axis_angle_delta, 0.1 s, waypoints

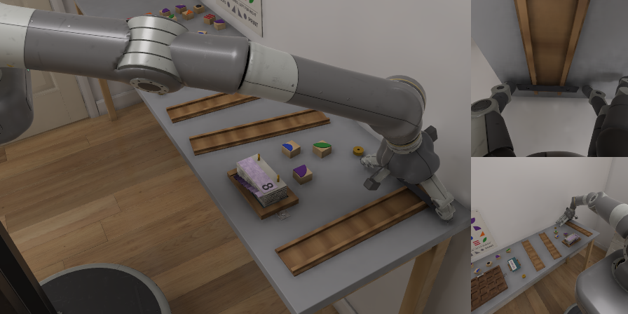R 848 -337 23, 40 6 -91, -11 99 1, 131, tips 0 -78 176, 30 125 157, 0 76 178, -30 124 157. Camera 297 -844 723, 23 72 -66, 93 -36 -7

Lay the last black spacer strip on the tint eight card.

position: 0.0 0.0 -0.1; gripper: 11.7; thumb: 0.0 0.7 0.0; index: 0.0 0.0 0.1; middle: 0.0 -1.1 0.0; ring: 0.0 0.0 0.0
